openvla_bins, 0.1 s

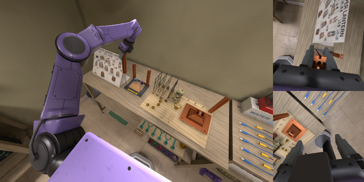R 611 126 277, 0 64 77, 32 72 -61, 94. L -105 -257 670, -41 37 83, 56 -62 56, 28. Base. Head 26 50. Camera 694, 0 -64 -77

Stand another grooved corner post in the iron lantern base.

128 128 128 128 128 128 255 128 137 138 129 128 128 0 128 128 128 128 128
